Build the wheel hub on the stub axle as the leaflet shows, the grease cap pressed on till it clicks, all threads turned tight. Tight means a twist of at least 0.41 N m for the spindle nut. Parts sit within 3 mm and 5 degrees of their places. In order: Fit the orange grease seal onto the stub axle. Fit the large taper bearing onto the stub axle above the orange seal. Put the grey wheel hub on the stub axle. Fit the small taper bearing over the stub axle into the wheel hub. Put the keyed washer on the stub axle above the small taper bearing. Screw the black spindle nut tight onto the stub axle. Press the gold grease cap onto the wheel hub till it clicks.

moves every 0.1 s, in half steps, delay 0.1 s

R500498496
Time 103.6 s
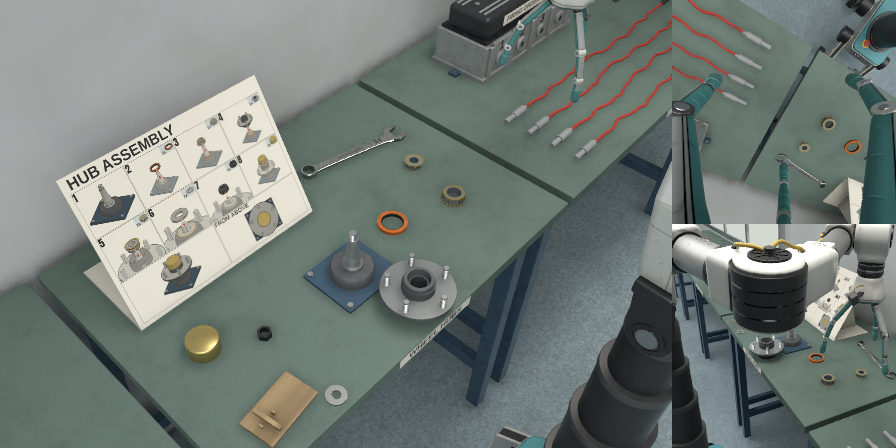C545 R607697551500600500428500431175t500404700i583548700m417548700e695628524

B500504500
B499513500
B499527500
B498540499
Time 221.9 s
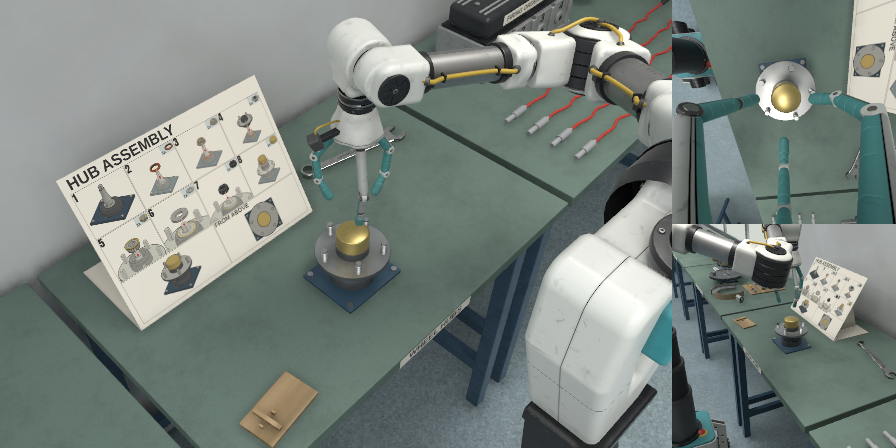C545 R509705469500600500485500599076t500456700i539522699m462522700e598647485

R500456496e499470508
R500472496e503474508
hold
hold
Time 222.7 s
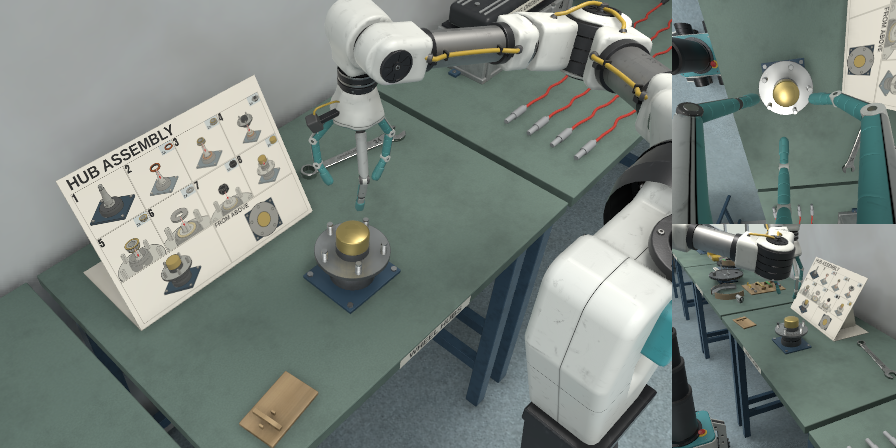C545 R509699469500600500484500599076t500456700i539522699m462522700e597643487

hold
hold
hold
hold
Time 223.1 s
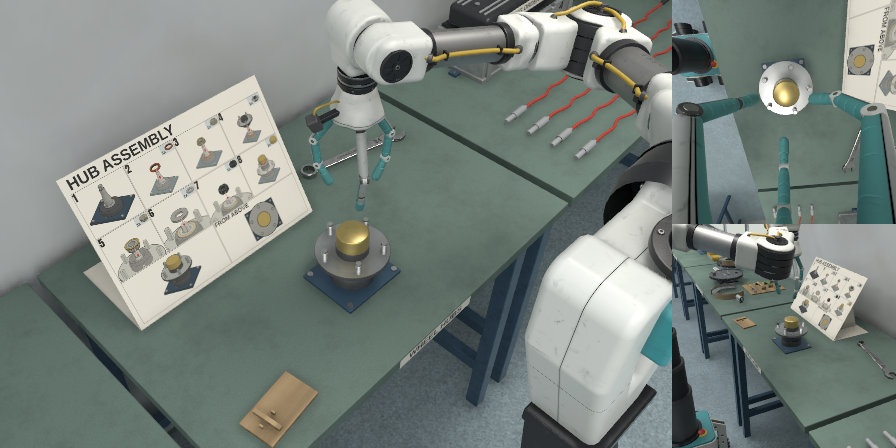C545 R509699469500600500485500599076t500456700i539522699m462522700e597643487

done
